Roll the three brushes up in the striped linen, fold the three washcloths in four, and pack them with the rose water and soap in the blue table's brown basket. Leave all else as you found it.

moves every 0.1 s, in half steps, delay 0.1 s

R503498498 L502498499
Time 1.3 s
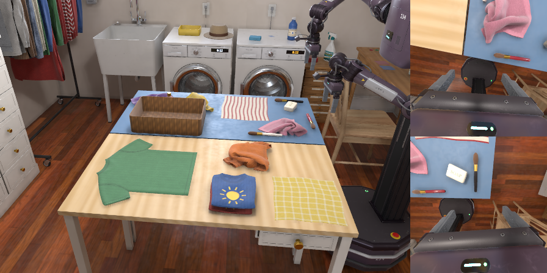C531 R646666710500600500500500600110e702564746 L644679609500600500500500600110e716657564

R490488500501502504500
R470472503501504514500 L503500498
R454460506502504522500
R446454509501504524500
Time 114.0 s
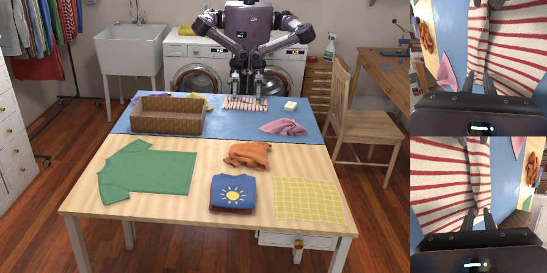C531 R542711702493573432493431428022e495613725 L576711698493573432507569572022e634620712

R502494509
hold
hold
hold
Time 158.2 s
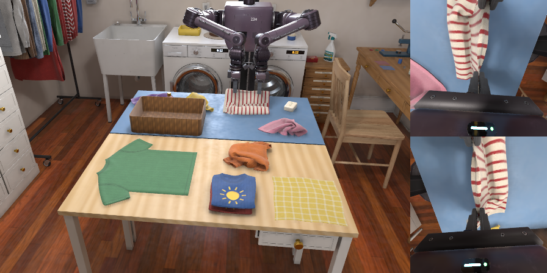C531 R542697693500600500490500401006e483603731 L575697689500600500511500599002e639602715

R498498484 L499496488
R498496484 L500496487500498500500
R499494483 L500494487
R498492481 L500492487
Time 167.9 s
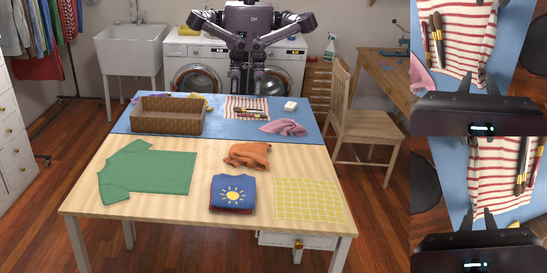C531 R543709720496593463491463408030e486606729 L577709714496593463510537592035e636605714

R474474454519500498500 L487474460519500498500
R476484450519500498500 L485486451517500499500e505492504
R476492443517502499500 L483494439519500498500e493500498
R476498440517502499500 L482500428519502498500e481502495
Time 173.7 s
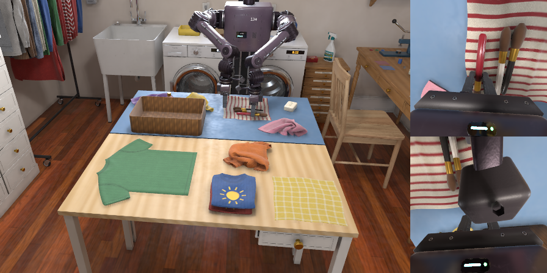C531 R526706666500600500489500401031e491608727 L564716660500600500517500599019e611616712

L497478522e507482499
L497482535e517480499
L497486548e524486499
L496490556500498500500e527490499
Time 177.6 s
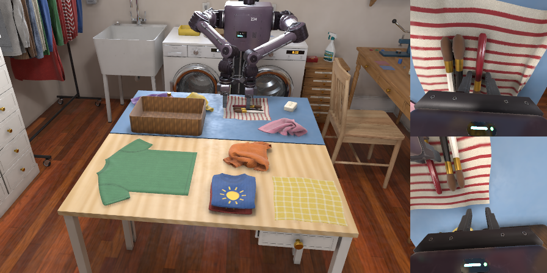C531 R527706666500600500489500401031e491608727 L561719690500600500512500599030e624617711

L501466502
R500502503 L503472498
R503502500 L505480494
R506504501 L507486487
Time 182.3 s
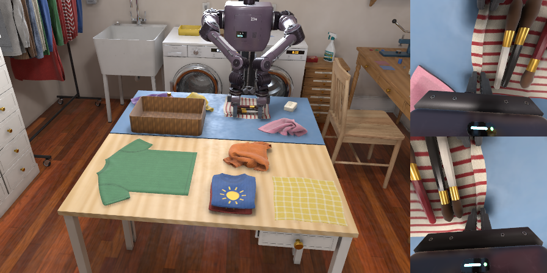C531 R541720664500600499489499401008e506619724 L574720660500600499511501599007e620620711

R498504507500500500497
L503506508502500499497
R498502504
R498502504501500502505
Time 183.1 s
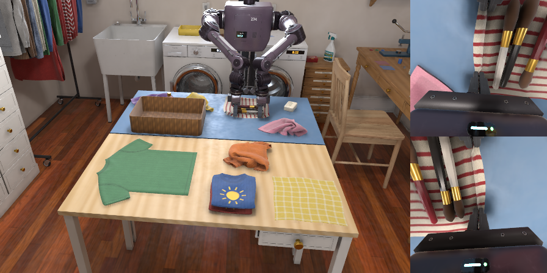C531 R541720665500600500490500401002e505619724 L574720661500600499511501599002e621620711

hold
hold
hold
R498496507502500499500 L505498509
R497488510 L504490512
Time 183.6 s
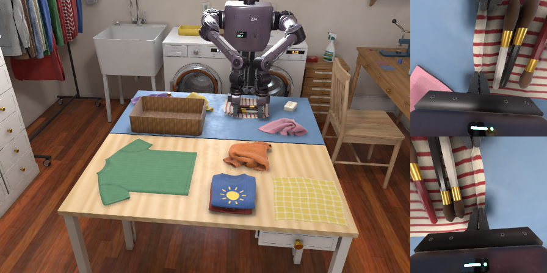C531 R541720665500600500490500401002e505619724 L574720661500600499511501599002e621620711

R497482510 L503484510502500499500
R497480510 L503480510
R499482511 L504482512
R499484511 L504482512
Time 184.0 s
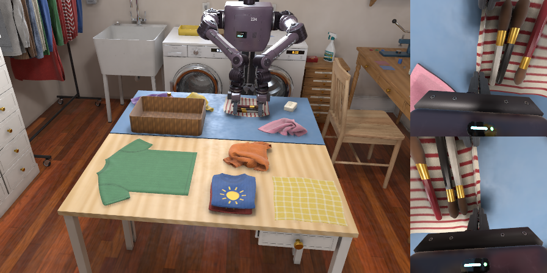C531 R541717666501600500490500401002e503617724 L574717663500600500511500599002e623618711

R500484513 L503482513
R500482513 L503482513
R498482514 L503482513
R499482516 L503482513
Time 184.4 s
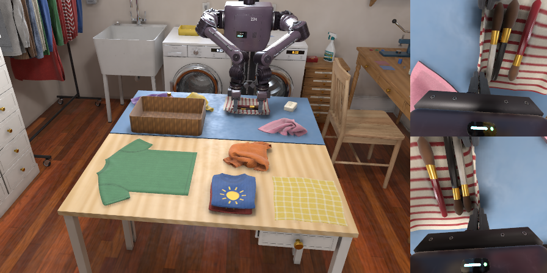C531 R541713669501600500490500401002e500614724 L575714665500600500511500599002e626616711

R501484517 L502484516
R501484517 L503484518
R501484517 L503486518
R499486518498500501500 L502486519498500501500
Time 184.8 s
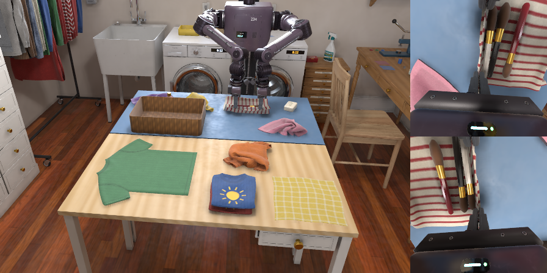C531 R542710671501600500489500401002e498612725 L575711667500600500511500599002e629614712

R497488520496500501500 L502486519496500501500
R500488520494500502500 L503486520494500499500
R500488520491500502500 L503488520492500499500
R500490520491500502500 L503492520490500500500
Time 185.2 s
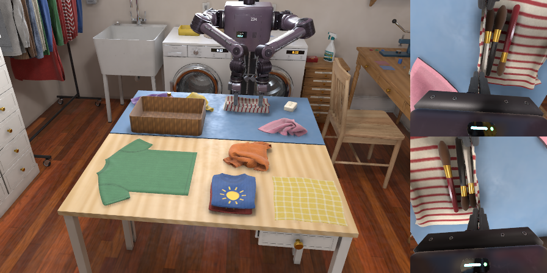C531 R542707675500600496490496401002e494610726 L575708672500600497511503599002e633612712

R500496523490500500500 L503496520488500501500
R502500522488500501500 L503498520487500500500
R500500520484500502500 L502500519486500501500
R500502520481500502500 L502504519483500501500
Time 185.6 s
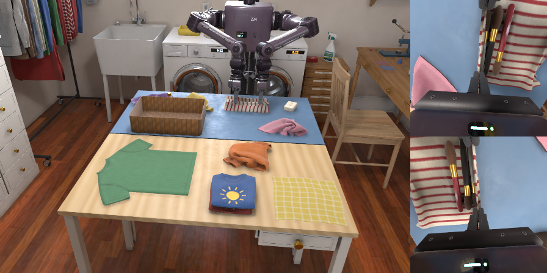C531 R542707679499599488490488401002e488609728 L576707676499599488511512599002e639611713

R502504519481500502500 L502506519481500502500
R501504517481500502500e492496503 L503506518481500502500
R499506516481500502500 L504506515481500502500e510500503
R500506513481500502500 L501506514480500500500e507500502
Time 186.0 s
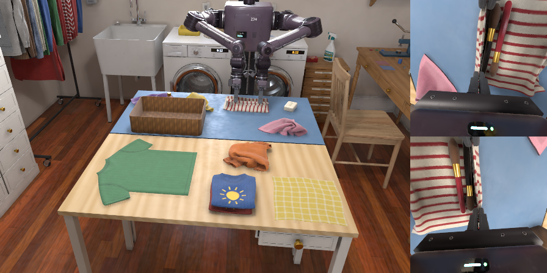C531 R543708683498596474490474404002e485608729 L576708679497597474510526596002e643612715

R500506513481500502500 L501504512480500500500e507502502
R500508513482500503500 L501506512481500502500e506508501
R499508511482500503500 L501506512481500502500e503506500
R500508510481500502500 L501508512481500502500
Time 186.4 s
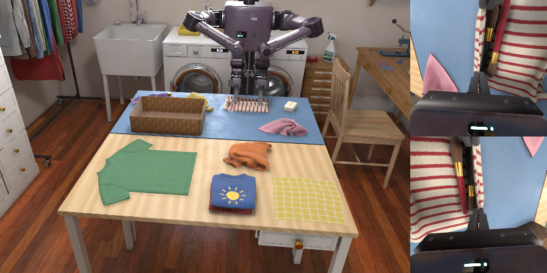C531 R543709685497593462490462408002e484608730 L576709681496592462510538592002e645612715

R499506511481500502500 L502506509483500501500
R500506510482500503500 L502506509483500501500
R499506508484502502500 L502506509483500501500
R499504508484502502500 L502504509483500501500
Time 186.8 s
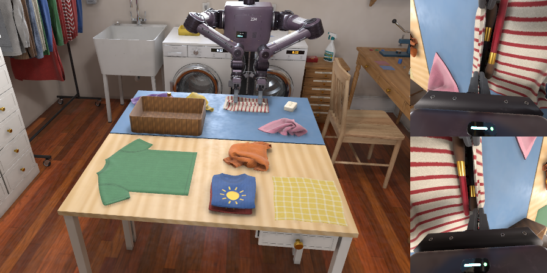C531 R543711687495586449491448415002e485609729 L577711683494586448509552585002e645613715

R499504508484500502500 L501504507483500501500
R499504508484500502500 L501504507483500501500
R499504506483500501500 L501504507483500501500
R499504506484500502500 L501504507486500501500
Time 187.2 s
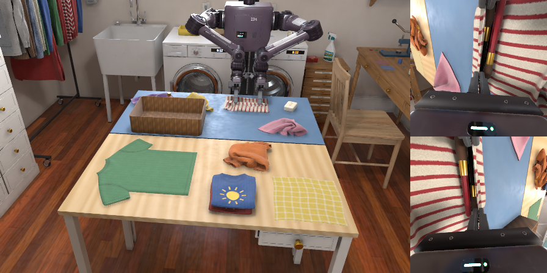C531 R543712688494579439492438422002e487612728 L577712684493578438509562578002e644616715

R499502506490500503500 L501502504491500502500
Re509500498
hold
hold
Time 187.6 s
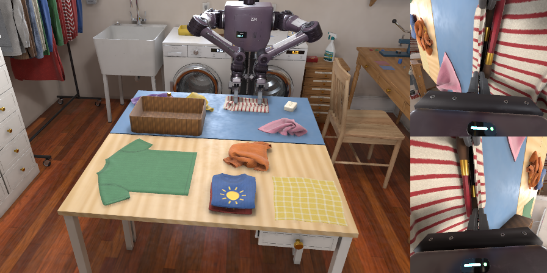C531 R543713689493575434493433426002e489613727 L577713685492574434508567574002e644617714

hold
hold
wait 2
R501498504496502501500 L501498504496500498500
R501498507493502501518 L498498507492498499518
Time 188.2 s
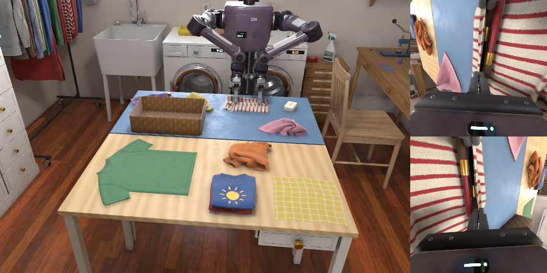C531 R543713689493574434492433426002e489613727 L577713685493574434508567574002e644617714

R501498507 L498496507
R501496507497500500500 L499494508
R501490512 L500490510e494492499
R501486514498500501508 L500488513500500500519e496492498
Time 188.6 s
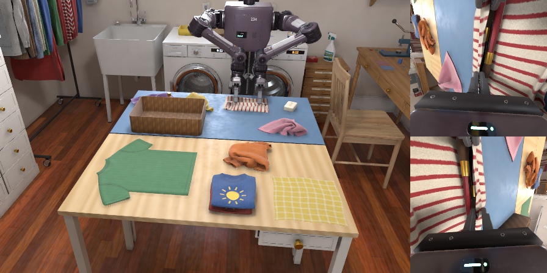C531 R543712690493572431492431428013e490614727 L577712686493572431508569572002e642619714

R502486516 L499486516
R503488518500500500500 L501488517
R502490516 L499488516
R500492513 L500490513
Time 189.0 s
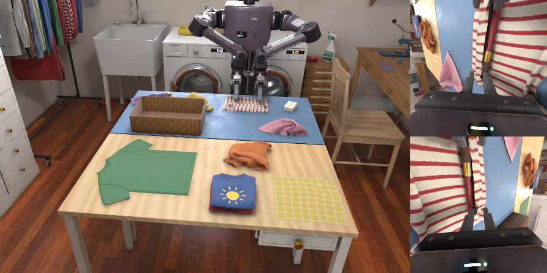C531 R544710693493572431492431428021e491614726 L577710689493572431508569572021e642618714

R499494508 L500494510
hold
hold
hold
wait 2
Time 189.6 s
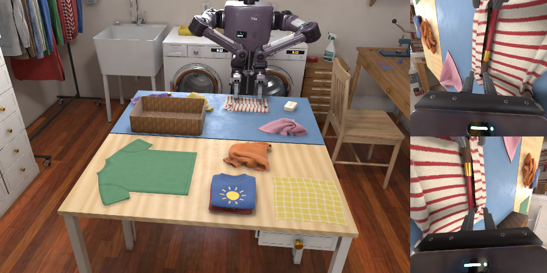C531 R544709694493572431492431428021e491613726 L577709690493572431508569572021e642618714

R502500503
L497498502
hold
hold
hold
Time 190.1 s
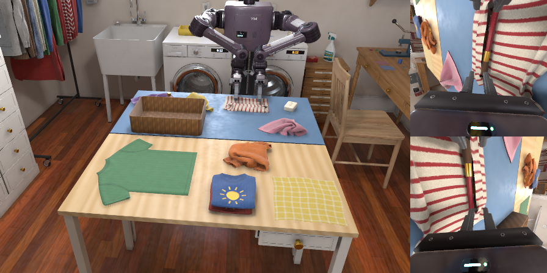C531 R544709694493572431492431428021e491614726 L577709690493572431508569572021e641618714

R501492514509500498505 L502492516507500499505
R502484526517500499509 L503484530516500498509
R503480533522500498500 L503480536520502497500
R503482536523500497513 L503482536523502497514e515476506
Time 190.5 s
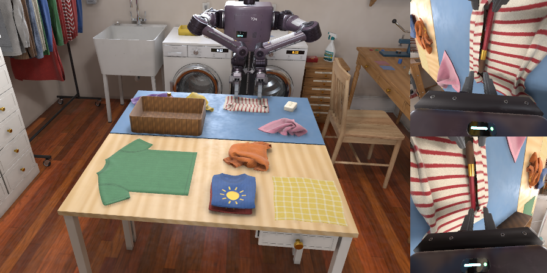C531 R545707698493578437492437423021e490612727 L577707694494578437508563577021e642617714

R504488538528500496500 L504488538527500499500e512468506
R504492538530500497504 L505494539530500497503e511464507
R502496539533500497500 L505498539532500496500e506476505
R502498539533500497503e483490508 L502498539533500497503
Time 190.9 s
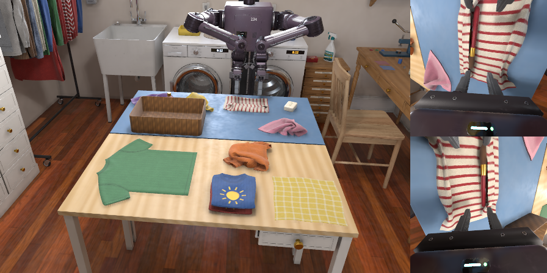C531 R545705704495588453490452413038e484609729 L578705701495588452510548587038e645611715

R504500538533500497500e492482506 L501498537533500497500
R506498534530500497500e496478505 L503498533532498498500
R503498530529500498500e495488504 L503500530529498498500e505490504
R502498526526500498503e492500503 L502500526526500498503e494480502
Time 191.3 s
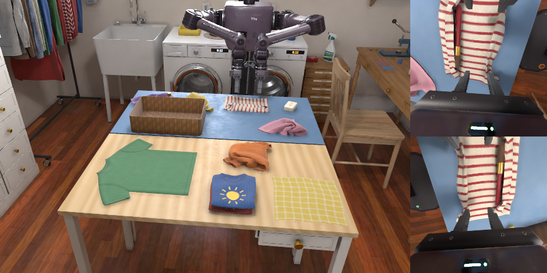C531 R546705713498598478490478403041e482606731 L579705710497598478510522597041e648609716

R500500523523500497500 L502498522523500497500e498486501
R499500518519500498500 L499498518519500498500
R500500510512500499500 L501500512512500499500
R501500504
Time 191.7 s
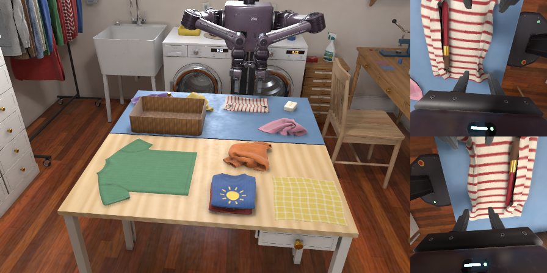C531 R546705717499600494489494401044e481606731 L579705714499600494511506599044e647606717

hold
R500498503
R500498500500500500495 L497498500500500500495
R505498484502500496500 L492498486501500504500
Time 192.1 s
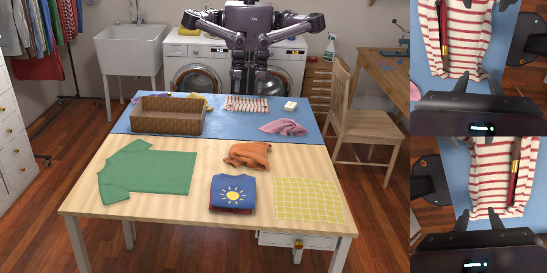C531 R547705717500600495489495401044e480606731 L580705714499600495511505599044e647607717

R511500469503500490500 L487500470505500509500
R511500459503500488500 L484500459506500511495
R512498453503500488495 L484498454506500511500
R511498449503500490500 L485498451506500511495
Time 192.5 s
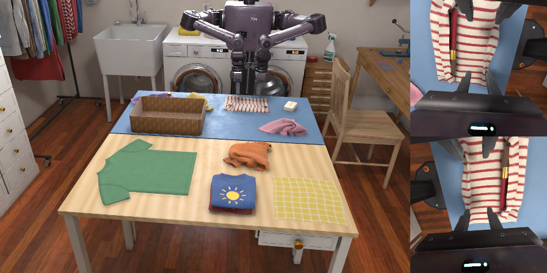C531 R549705709507600497489498401034e479608732 L577705707493600498511503599034e649608717

R509498443501500492495 L486498445505500509500
R504500436 L488500439501500504495e478502492
R499504433500500497495 L489504433e469496489
R494508434e529504488 L491508433500500500495
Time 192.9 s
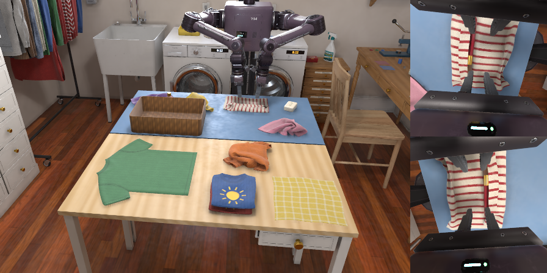C531 R550705696511599499489500401024e481609731 L574705693488599501511500599024e648609716

R492512438500500500495e533506487 L494510436
R495514451e527508489 L498514451500500500495
R496518465497500500495 L499518466
R497526477 L497526477498500501496
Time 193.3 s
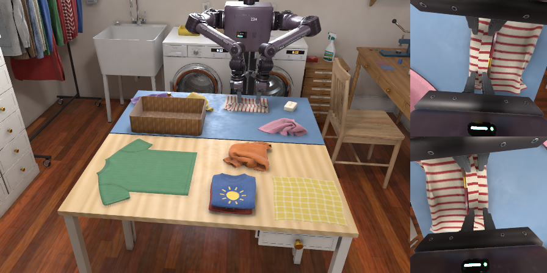C531 R549708683512599499489500401014e487610728 L572708680488599502511500599014e641610714

R497532487498500501496 L497532487
R499522496 L499522496499500498497
R500506500500500500497
L500498503500500500497
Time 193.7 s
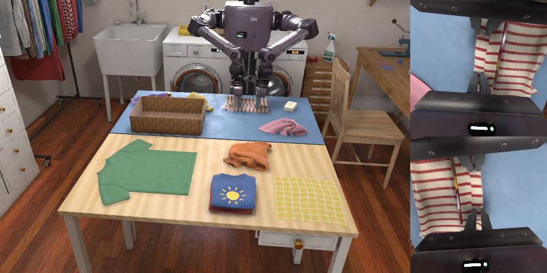C531 R548714680511599499490500401005e489614727 L572714677488599501511500599004e638613713

R498498504500500500497
hold
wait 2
L498500501
L498502501
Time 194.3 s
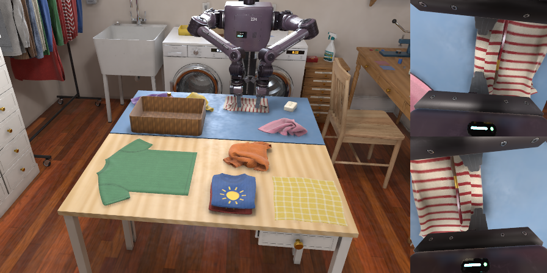C531 R548714680511599499490500401000e489614727 L572714678488599501511500599000e638613713

R501500502 L500502503
L500502503
L500502503
R499498506 L499504506
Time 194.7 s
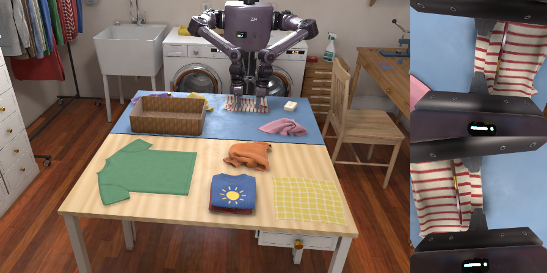C531 R548714680511599499490500401000e489614727 L572714677488599501511500599000e637614713

R500498513 L501504512
R499498516 L502502516
R501500514 L501500517
R502500516 L499502516
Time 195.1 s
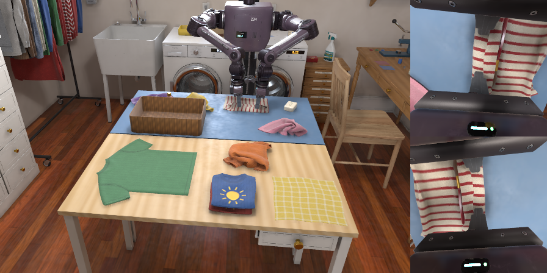C531 R548714682511599499489500401000e488614727 L572715679488599501511500599000e638614713

R502498516 L501502514
R501498514 L502502516
R499500516 L502504516
R501500517 L501504517
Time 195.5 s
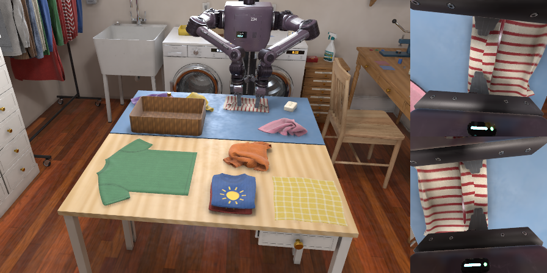C531 R549714684511599499490500401000e487614728 L572716682488599501511500599000e640615713

R502500516 L502504519
R501500514 L503504518500500500500
R502498516 L502502516
R502500516 L502502519
